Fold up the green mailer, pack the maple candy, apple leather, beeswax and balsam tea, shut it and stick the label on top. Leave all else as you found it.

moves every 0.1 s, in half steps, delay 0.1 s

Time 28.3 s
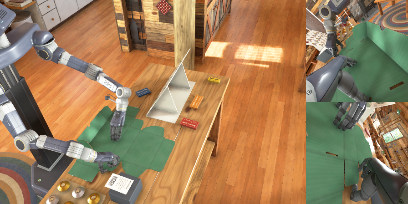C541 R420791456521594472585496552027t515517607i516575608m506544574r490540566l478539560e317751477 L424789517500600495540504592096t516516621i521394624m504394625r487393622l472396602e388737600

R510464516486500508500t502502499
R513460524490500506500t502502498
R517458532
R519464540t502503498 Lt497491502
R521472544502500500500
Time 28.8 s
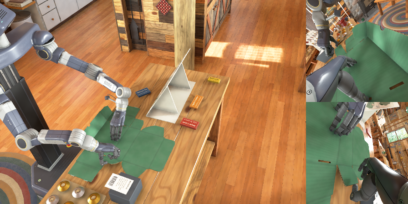C541 R423779461518592465585503552027t515518606i516575608m506544574r490540566l478539560e320748477 L423789517500600495540504592096t515516621i521394624m504394625r487393622l472396602e388737599

R525484549508500498500t503503499
R529498555514500494500t504502499
R531516561518500492500
R531536559518500494500
R527554549t503498501 Lm502513502
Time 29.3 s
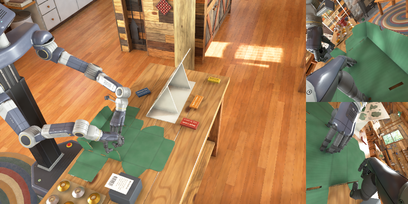C541 R430776476523594476585493553021t518523604i516575608m506544574r490540566l478539560e324748481 L423789517500600495540504592096t514515621i521394624m503393625r487393622l472396602e388737599

R521560536504502498500t502496502
R515546528t501497501
R508544520t500498501
R506538512t498498501
R504530506
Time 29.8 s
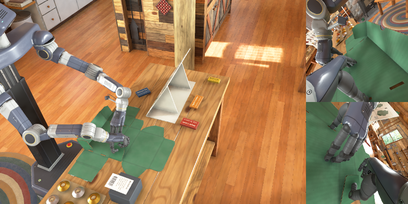C541 R433790483523595477585492552026t519518606i516575608m506544574r490540566l478539560e325750486 L424789517500600496540504592096t516515621i521394624m504394625r487393622l472396602e388737599

R504516504t498499501 Lt497492501
R500506500t498500501
R496476490t499500500
R491442474e495490474 Lm501514502
R477430446
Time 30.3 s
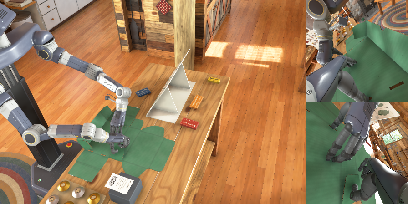C541 R432784481523595477585492552026t516518607i516575608m506544574r490540566l478539560e324749483 L424789517500600496540504592096t516515621i521394624m505393625r487393622l472396602e388737599

R466442427
R477466450
R494490482
Lm500514503
hold
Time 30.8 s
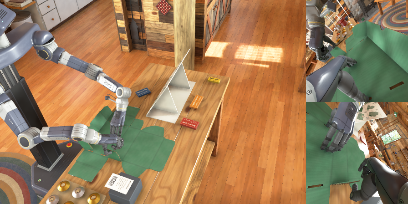C541 R427776471523595477585491552026t516518607i516575608m506544574r490540566l478539560e322748479 L424789517500600496540504592096t516515621i521394624m504393625r487393622l472396602e388737599

Lm500515503
Lt497492502
Lt497491502
hold
hold
hold
hold
hold
Lm500514502
hold
hold
Lt497491502
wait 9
R486480486504494498500 Lt496492501
R467462469508488496500
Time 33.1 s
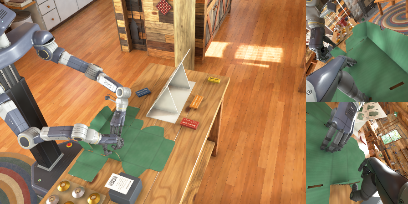C541 R427776471524595478585491552026t516518607i516575608m506544574r490540566l478539560e321748478 L424789517500600495540504592096t515516621i521394624m504394625r487393622l472396602e388737599

R441474453508488496500 Lm500513502
R421500442506490500500
R411518440504494502500
R409528444
R411538448498504504500
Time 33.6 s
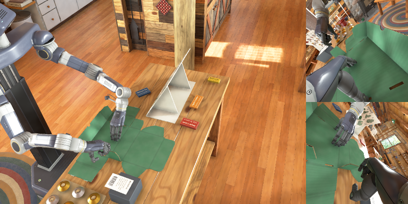C541 R408773457527595485580486559026t516518607i516575608m506544574r490540566l478539560e308754474 L424789517500600496540504592096t515515621i521394624m504394625r487393622l472396602e388737599

R413546454494508504500 Lt497492502
R415554458494510504500
R421558462494510504500
R447556475494506504500 Lm501513503
R476550492
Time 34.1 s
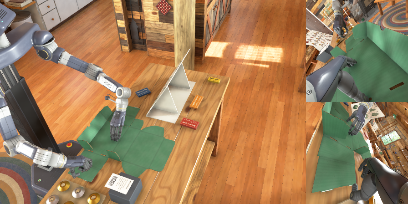C541 R385787444524595479584491553026t516518607i516575608m506544574r490540566l478539560e293763482 L423789517500600495540504592096t515516621i521394624m504394625r487393622l472396602e388737599

R496536500498502502500
R502522504 Lt497492501
R508516512t501501500
R512514518
R514512522
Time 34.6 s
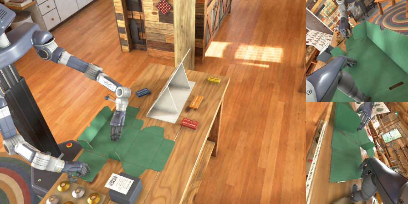C541 R384792445523594476585493552026t514518607i516575608m506544574r490540566l478539560e292764484 L423789517500600495540504592096t515515621i521394624m504393626r487393622l472396602e388737599

R514508522t503500500
R510496516t501500500i500501500
R508490514
R508480512504498498500 Lm500513502
R510470514506500498500t503503498
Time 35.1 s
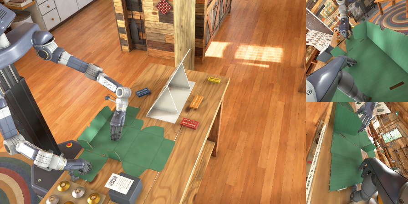C541 R385792448523594477585492552028t514516608i516575608m506544574r490540566l478539560e293765484 L424789517500600495540504592096t515516621i521394624m504394625r487393622l472396602e388737600

R512462518508500496500
R513456524508500496500t504504497 Lt497491502
R517454534510500496500
R519456536514498494500t505505497
R512464516524498491500
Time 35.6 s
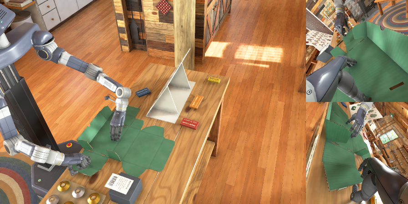C541 R386780451527595483584485551027t514518606i516575608m506544574r490540566l478539560e295763482 L423789517500600495540504592096t515516621i521394624m504394625r487393622l472396602e387737599

R496476488532500487500t505503498 Lt498490502m501512502
R483504458534502483500t501500500
R477538448534500483500t498498501
R487562466528500487500t497497502
R498566492520500490500
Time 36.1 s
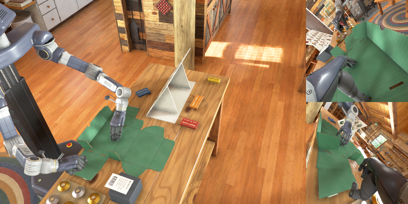C541 R384781446539591512580460544024t518520605i516575608m506544574r490540566l478539560e295762479 L424789517500600496540504592096t515515621i521394624m504393625r487393622l472396602e388737600

R504544504510500496500
Lt497492502
hold
Rt498497500
R500504498500500500500t498496500
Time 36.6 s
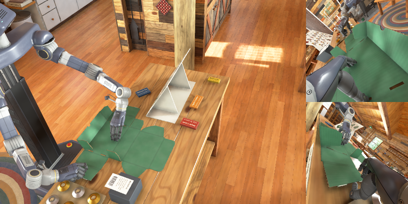C541 R384788446542589518579455541023t517521606i516575608m506544574r490540566l478539560e295762480 L424789517500600496540504592096t515516621i521394624m504394625r487393622l472396602e388737599

hold
Rt499495501 Lt497492501m500512503
hold
Rt499494501
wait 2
Rt498494500
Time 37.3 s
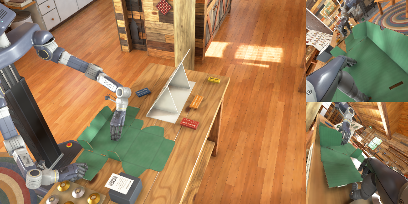C541 R384788446542589518579454540024t517520607i516575608m506544574r490540566l478539560e295762480 L424789517500600496540504592096t515514621i521394624m504393625r487393622l472396602e388737599

Rt498493500 Lm500514502
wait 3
Rt499493499
hold
hold
Rt499492499
Lm501514502
R500504502t499492498
R506504514e492506506
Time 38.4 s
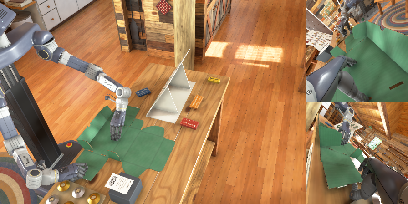C541 R385788447542589518579454540026t516518607i516575608m506544574r490540566l478539560e295762481 L424789517500600496540504592096t515515621i521394624m504393625r487393622l472396602e388737599

R509502524e492508510
R508496522502500500500t503496498 Lm500514503
R511486524504498498500t505498497
R515472534t507500497
R521460548500498502500t508501496
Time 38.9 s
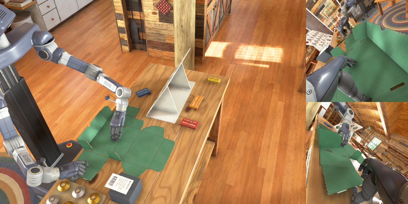C541 R386785450543588519579453540031t515514607i516575608m506544574r490540566l478539560e294763482 L423789517500600495540505592096t514513622i521394624m504398625r487393622l472396602e388738599

R527452553494502504500t503501497 Lt499494501
R525444545488502506500t498502499 Lm500509502
R523448546480500510500t497502500 Lt500496501
R527452553472500513500 Lt500497501
R529456559466500517500 Lm500509502
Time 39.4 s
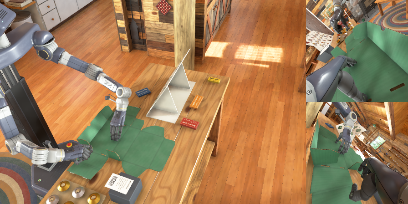C541 R392771464536593504582466546026t516518606i516575608m506544574r490540566l478539560e296764484 L424789517500600494540505592096t513511622i521394624m504396626r487393622l472396602e387738600

R533462565464500517500 Lt501496501
R536472573464500517500 Lm500508502
R525478551472500513500 Lm500507502
R496480490488498502500
R469482435502496492500 Lt502497500m500507502
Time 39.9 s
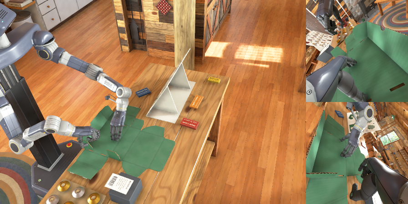C541 R397763475525594479584489553026t516518607i516575608m506544574r490540566l478539560e303761481 L424789517500600495540505591096t513511622i521394624m504395625r487393622l472396602e387738600

R454482407508494486500
R456486409506494488500 Lt502497501m500507502
R467490431504498494500 Lm500506502
R481496460502500498500e488492484 Lt502497501
R494500484
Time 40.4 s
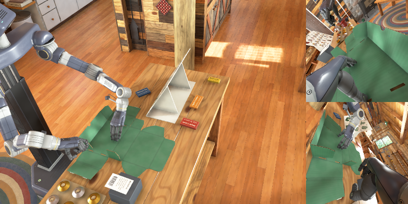C541 R388760455534593484581480555026t516518607i516575608m506544574r490540566l478539560e297760477 L424789517500600494540505591096t514511622i521394624m504396625r487393622l472396602e387738600

Lm500505502
Lt502497501m500505502
Lt503497501m500504502
hold
hold
hold
Lm499503502
Lt503498501
hold
Lt504498501m499503502
Lm499502502
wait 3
Lt504498500m499501501
hold
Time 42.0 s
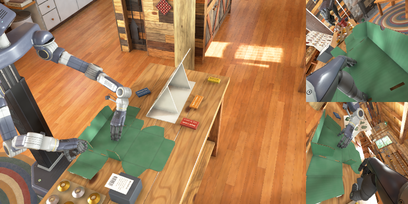C541 R388760455534593484581480555026t516518607i516575608m506544574r490540566l478539560e297760477 L424789517500600495541505591096t515510622i521394624m504395626r487393622l472396602e388737599

Lt505498500
hold
Lm498501502
hold
hold
Lt505499501
hold
Lm498501501
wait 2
Lt506498501m498500501
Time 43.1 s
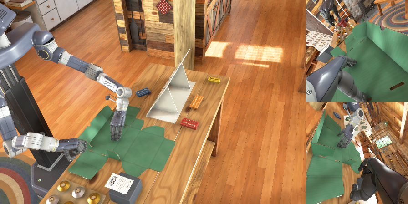C541 R388760455534593484581480555026t516518607i516575608m506544574r490540566l478539560e297760477 L424789517500600495541505591096t515510622i521394624m504395625r487393622l472396602e388737599

hold
Lm498499501
hold
hold
hold
hold
Lm498499501
hold
Lt506499500m498498501
hold
hold
hold
hold
hold
hold
Lt507499501
hold
hold
hold
hold
hold
hold
Lm498497500
hold
hold
hold
Lm498497501
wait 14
Lm498496501
hold
hold
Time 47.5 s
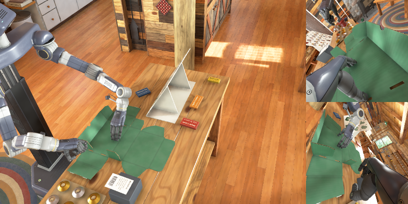C541 R388760455534593484581480555026t516518607i516575608m506544574r490540566l478539560e297760477 L424789518500600495541504591096t516509623i521394624m504394625r487393622l472396602e388737599

hold
R486522494504508498500
R468544489510516496500 Lm497496501
R454562485514524494500
R450572483516528494500
R446578481516530494500 Lm497496500
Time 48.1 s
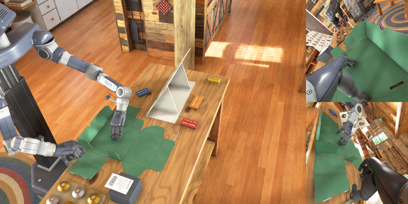C541 R380770452535593487587473541026t516518607i516575608m506544574r490540566l478539560e288767489 L424789518500600495541505591096t515509623i521394624m504394626r487393622l472396602e388737599

R450578483516528494500
R470570489516516494500
R490558496516504492500
R502540500518500490500
R504526502520500490500 Lm498496500
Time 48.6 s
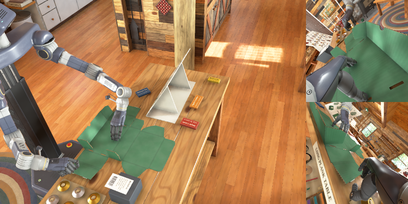C541 R372788450539592497590462522026t516518607i516575608m506544574r490540566l478539560e283770500 L424789518500600495541504591096t515509623i521394624m504394626r487393622l472396602e388737599

R506514508518500492500
R510504516516500492500
R512504522516500494500 Lm498496500
R512502520514500494500
R510496514510496494500t502500500
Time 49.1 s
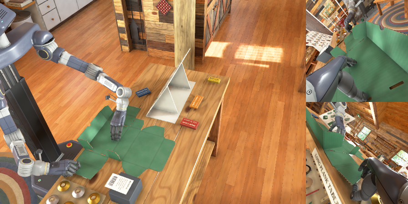C541 R374789453545588511587454515026t515518606i516575608m506544574r490540566l478539560e283770500 L424789518500600495541504591096t515509623i521394624m504394625r487393622l472396602e388737599

R510486510508492496500
R520472516502488498500t502500500
R529460525496484500500
R535452533488482502500
R539446537482480506500
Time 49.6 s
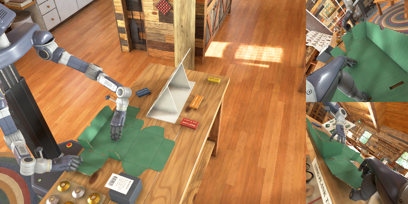C541 R378782459545588517585452523026t517518607i516575608m506544574r490540566l478539560e286769495 L424789518500600495541504591096t515509623i521394624m504394625r487393622l472396602e388737599

R543446541474480511500t500501500
R547450545468484515500t499501500
R549456553464488517500
R551464561464490519500t500502499e539478461 Lt508499500
R555474567464494521500t501503498
